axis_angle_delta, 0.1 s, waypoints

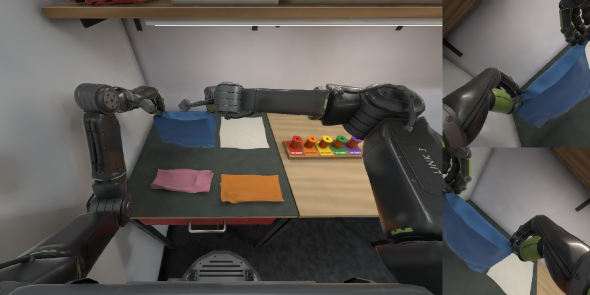R 579 37 1073, 35 8 -93, 91 22 36, 0, tips 15 43 123, 22 55 125, 4 53 124, -12 49 122, -28 52 110. L 577 227 1072, 33 -8 -94, -91 23 -34, 0, tips 16 -44 122, 21 -59 125, 4 -57 124, -13 -55 122, -28 -56 109. Base. Head 0 49. Camera 102 1 1414, 66 0 -75, 0 -100 0

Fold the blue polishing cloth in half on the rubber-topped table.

right position: 0.0 0.0 0.0; rotation: -0.57 0.82 -0.02 0.9; thumb: 0.1 0.9 -0.3; index: -0.1 -0.8 -0.3; middle: 0.0 -0.1 -0.1; ring: 0.0 0.0 0.0
left position: 0.0 0.0 0.0; rotation: -0.01 1.00 -0.01 0.9; thumb: 0.1 -0.6 -0.3; index: 0.0 0.6 -0.2; middle: 0.0 0.0 0.0; ring: 0.0 0.0 0.0; little: 0.0 0.0 0.0
base: 0.0 0.0 0.0
head: -0.6 -0.1
